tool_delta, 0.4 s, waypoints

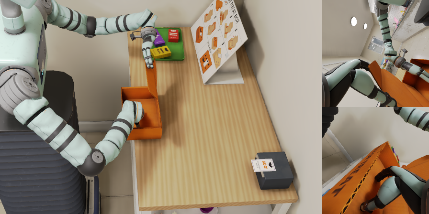R -8 1316 1125, 25 97 1, -2 -1 100, 67, tips 12 -1 104, 15 78 105, 3 79 105. L 29 1103 1244, 30 76 -58, 16 56 81, 81, tips 20 11 103, 15 -92 103, 3 -90 105. Base. Camera 2190, 4 73 68, 100 -6 0

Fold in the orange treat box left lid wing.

R502498510502500499498t501502500i503501500m500500500 L512505517470488530500t484497500i504505502m500500500 B500500500
